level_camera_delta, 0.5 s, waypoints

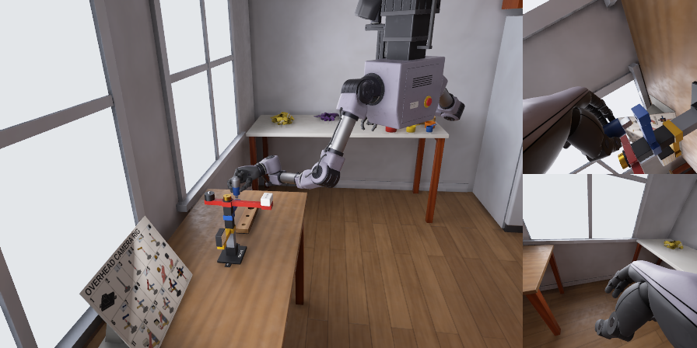R 606 598 2102, -34 88 -33, -69 0 72, 48, tips 15 16 124, 23 78 126, 5 79 125, -11 40 66, -27 38 59. L -135 647 1416, -29 18 -94, 95 -2 -30, 24, tips 15 -29 124, 22 -68 125, 5 -68 125, -12 -43 56, -28 -40 51. Base. Camera 897, -2 38 92, 100 5 0

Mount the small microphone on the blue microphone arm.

R500500500500502500501t500500500i501500500r500500499l500500500 L499505500500500500485t504466485i498521493m500518493r500501500l500500500 B500500500
